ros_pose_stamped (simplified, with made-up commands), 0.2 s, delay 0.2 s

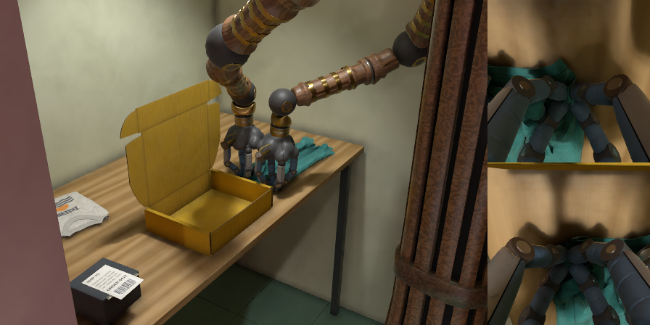R 548 -111 16, 8 2 -100, 82 -57 6, 8, tips 0 -14 175, 12 0 174, 0 13 174, -12 0 174. L 668 -103 15, -2 -1 -100, 57 82 -2, 8, tips 0 14 175, 14 0 174, 0 -13 174, -14 1 174. Base. Camera -461 1039 829, 64 -64 -43, -71 -70 -1
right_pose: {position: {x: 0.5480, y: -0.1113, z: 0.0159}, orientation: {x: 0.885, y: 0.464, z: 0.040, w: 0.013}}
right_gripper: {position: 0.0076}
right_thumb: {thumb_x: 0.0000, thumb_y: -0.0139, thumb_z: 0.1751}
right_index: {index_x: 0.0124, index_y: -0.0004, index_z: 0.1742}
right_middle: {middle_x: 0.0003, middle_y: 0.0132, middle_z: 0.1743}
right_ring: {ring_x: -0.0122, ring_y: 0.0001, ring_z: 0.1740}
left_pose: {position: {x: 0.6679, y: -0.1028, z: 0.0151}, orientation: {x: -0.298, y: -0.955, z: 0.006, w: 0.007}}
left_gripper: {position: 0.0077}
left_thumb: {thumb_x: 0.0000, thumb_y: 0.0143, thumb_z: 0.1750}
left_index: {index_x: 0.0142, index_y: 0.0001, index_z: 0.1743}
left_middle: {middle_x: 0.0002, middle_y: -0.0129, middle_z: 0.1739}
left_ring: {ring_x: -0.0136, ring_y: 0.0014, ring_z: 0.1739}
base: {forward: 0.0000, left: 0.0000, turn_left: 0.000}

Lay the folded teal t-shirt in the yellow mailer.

right_pose: {position: {x: 0.5477, y: -0.1111, z: 0.0188}, orientation: {x: 0.884, y: 0.464, z: 0.046, w: 0.013}}
right_gripper: {position: 0.0000}
right_thumb: {thumb_x: 0.0000, thumb_y: 0.0036, thumb_z: 0.1632}
right_index: {index_x: -0.0134, index_y: 0.0005, index_z: 0.1552}
right_middle: {middle_x: 0.0003, middle_y: -0.0137, middle_z: 0.1553}
right_ring: {ring_x: 0.0138, ring_y: 0.0001, ring_z: 0.1550}
left_pose: {position: {x: 0.6666, y: -0.1010, z: 0.0186}, orientation: {x: -0.298, y: -0.955, z: 0.002, w: 0.003}}
left_gripper: {position: 0.0000}
left_thumb: {thumb_x: 0.0000, thumb_y: -0.0032, thumb_z: 0.1633}
left_index: {index_x: -0.0125, index_y: 0.0001, index_z: 0.1555}
left_middle: {middle_x: 0.0001, middle_y: 0.0127, middle_z: 0.1560}
left_ring: {ring_x: 0.0120, ring_y: 0.0003, ring_z: 0.1561}
base: {forward: -0.0002, left: 0.0001, turn_left: 0.001}
